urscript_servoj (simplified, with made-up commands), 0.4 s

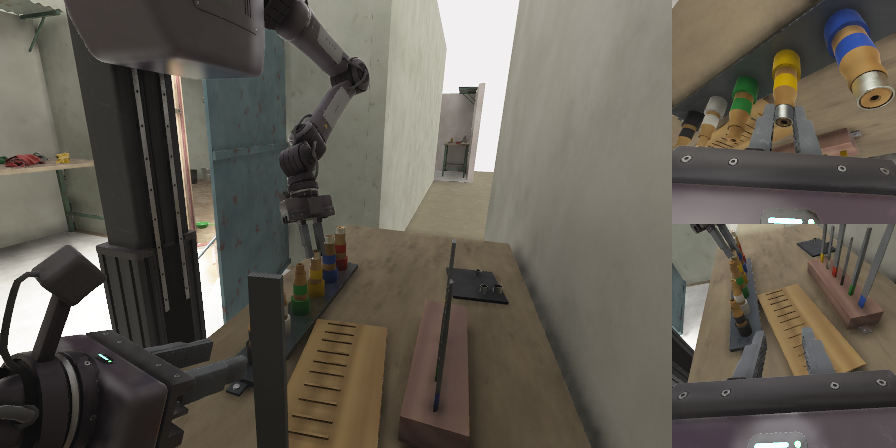R joints 31 75 -96 82 2 59 29, 305 -295 160, 16 91 -37, 98 -18 0, 38. L joints 43 57 -123 121 13 -46 -120, 230 120 115, 32 -26 -91, 64 77 0, 19. Torso joints 930. Base. Camera 505 -512 379, -33 90 -28, 94 34 2
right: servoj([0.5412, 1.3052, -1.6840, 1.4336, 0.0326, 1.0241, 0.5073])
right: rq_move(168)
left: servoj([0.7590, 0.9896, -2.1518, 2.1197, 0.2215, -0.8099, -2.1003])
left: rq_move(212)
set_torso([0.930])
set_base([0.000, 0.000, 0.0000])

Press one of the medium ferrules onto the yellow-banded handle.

right: servoj([0.5402, 1.3115, -1.6849, 1.4413, 0.0346, 1.0223, 0.5052])
left: servoj([0.7699, 1.0124, -2.1387, 2.1563, 0.1709, -0.8329, -2.0819])
left: rq_move(255)
set_base([0.000, 0.000, 0.0001])
